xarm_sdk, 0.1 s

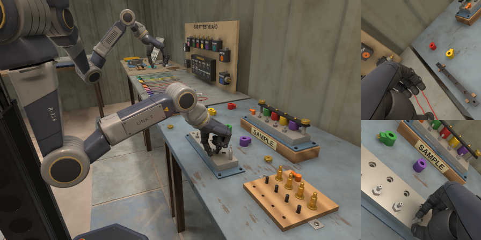R 477 -160 46, -1 0 -100, 99 12 0, 2, tips 15 35 124, 16 58 125, 7 45 63, -10 42 57, -21 41 51. L 439 347 251, 0 0 -100, -98 18 0, 39, tips 15 -20 124, 21 -75 125, 4 -74 125, -12 -75 122, -27 -77 109. Base. Camera 204 -688 425, 28 87 -41, 94 -33 -5
right.set_servo_cartesian([476.7, -160.4, 45.6, -179.7, -0.2, 96.7])
right.set_gripper_position(17)
right.move_thumb(14.8, 34.6, 124.2)
right.move_index(15.8, 58.1, 124.9)
right.move_middle(6.5, 45.1, 63.1)
right.move_ring(-10.1, 41.6, 56.7)
right.move_little(-21.5, 41.0, 51.2)
left.set_servo_cartesian([438.5, 347.0, 250.5, 180.0, 0.1, -100.3])
left.set_gripper_position(348)
left.move_thumb(14.6, -19.9, 124.4)
left.move_index(20.9, -74.5, 125.0)
left.move_middle(4.1, -74.0, 125.1)
left.move_ring(-12.4, -75.1, 121.7)
left.move_little(-27.3, -77.4, 109.4)
base.move(0.0, 0.0, 0.0)

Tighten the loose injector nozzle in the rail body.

right.set_servo_cartesian([477.4, -160.3, 45.7, -179.8, -0.2, 73.2])
right.set_gripper_position(1)
right.move_thumb(16.9, 50.5, 118.7)
right.move_index(17.9, 44.5, 119.9)
right.move_middle(6.5, 45.1, 63.0)
right.move_ring(-10.4, 41.7, 56.7)
right.move_little(-21.0, 40.8, 51.2)
left.set_servo_cartesian([438.6, 346.5, 250.7, 180.0, 0.1, -100.3])
left.move_thumb(15.0, -20.2, 124.3)
left.move_index(20.9, -74.6, 125.0)
left.move_middle(4.1, -74.2, 125.1)
left.move_little(-27.2, -77.8, 109.4)
